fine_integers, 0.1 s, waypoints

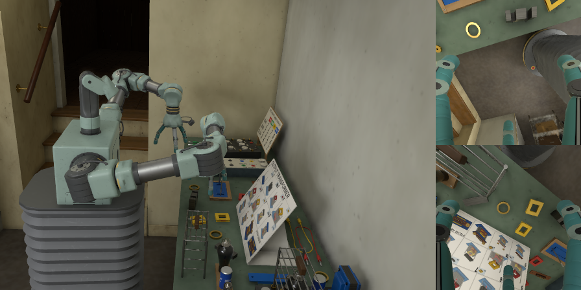R 449 57 1106, 0 0 -100, 0 100 0, 142, tips 0 -82 147, 71 41 147, -71 41 147. L 315 388 1131, 2 -3 -100, 17 -99 3, 142, tips 0 82 147, 71 -41 147, -71 -41 147. Base. Camera 261 -1249 1779, 15 92 -36, 99 -13 8
44874,5678,110637,-33,-31379,7,14210,0,-8180,14669,7068,4079,14675,-7068,4079,14675,31502,38823,113126,30979,2578,206,14210,0,8201,14657,7110,-4103,14653,-7108,-4106,14653,0,0,0

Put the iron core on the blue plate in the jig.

44905,5681,110646,-35,-31393,-5,14210,0,-8180,14669,7068,4079,14675,-7068,4079,14675,30853,41161,110118,29515,7140,156,14210,0,8202,14656,7111,-4102,14653,-7108,-4106,14653,1,-2,0
